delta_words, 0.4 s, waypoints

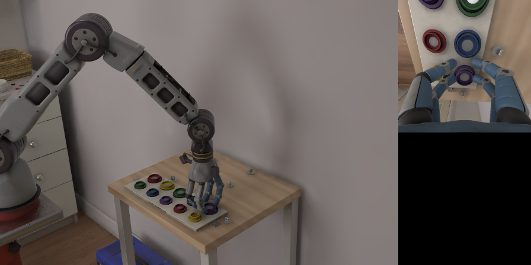R -18 805 1278, 1 100 0, 66 -1 75, 26, tips 18 -22 146, 18 21 145, -18 24 146, -18 -25 146. Base. Camera 1634, -2 41 91, 100 5 0

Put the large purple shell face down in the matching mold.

R down 1 tipaway 0 open 15t500491501i500509501m500506500r500495500 B500500500
